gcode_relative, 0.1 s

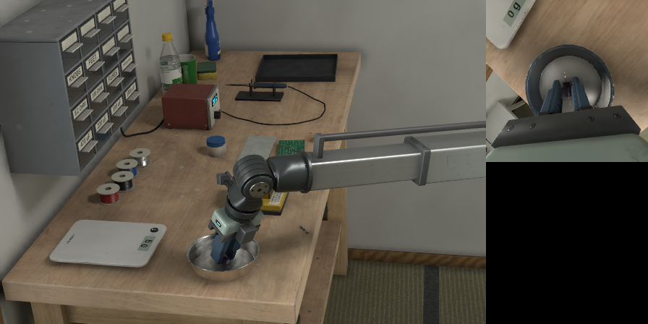R 340 921 33, 37 15 -91, 10 -99 -12, 23. Camera -902 1611 932, 77 -47 -44, -54 -84 -6

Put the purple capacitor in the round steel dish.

G91 G1 X0.1 Y-1.4 Z11.0 A0.0 B0.0 C0.0 S62.9
